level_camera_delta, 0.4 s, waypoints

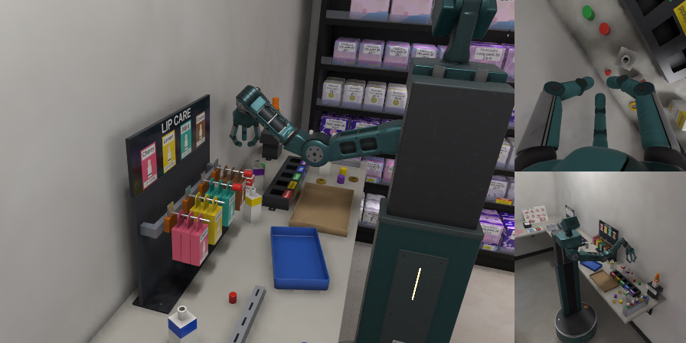R -21 521 1425, -2 94 34, 9 34 -94, 24, tips 0 -20 152, 18 10 152, -17 10 152. Base. Camera 708, 2 41 91, 100 -5 0

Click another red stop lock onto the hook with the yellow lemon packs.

R478616501501500500501t500500500i500500500m500500500 B500500500
